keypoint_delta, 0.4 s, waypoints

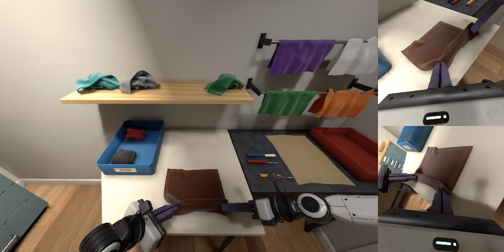R 141 541 192, -71 66 24, 70 63 33, 3. L -61 546 188, 49 71 51, 73 -1 -68, 4. Base. Head 0 38. Camera 577, 0 61 79, 100 0 0

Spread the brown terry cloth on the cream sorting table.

R500503495503504502497498499 L499504494496501505502501498 B500500500
